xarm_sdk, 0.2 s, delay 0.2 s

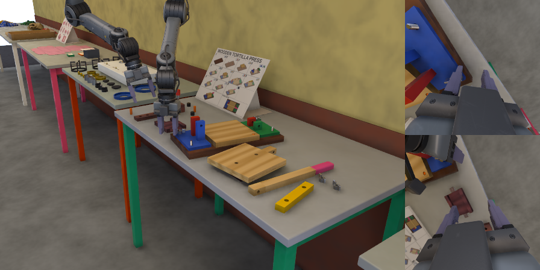R 273 16 976, 19 22 -96, 3 -97 -22, 70. L 422 85 873, 0 0 -100, -49 -87 0, 46. Base. Camera 1747 -154 1407, -89 25 -38, 27 96 0
right.set_servo_cartesian([272.8, 16.1, 975.5, -167.0, -11.2, -0.6])
right.set_gripper_position(633)
left.set_servo_cartesian([422.1, 84.9, 873.4, -179.8, 0.2, -29.7])
left.set_gripper_position(417)
base.move(0.0, 0.0, 0.0)

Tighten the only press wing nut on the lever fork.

right.set_servo_cartesian([272.3, 15.8, 975.5, -167.0, -11.2, -0.6])
left.set_servo_cartesian([381.2, 102.1, 872.4, -180.1, 0.3, -29.7])
left.set_gripper_position(414)
base.move(0.1, 0.1, 0.0)
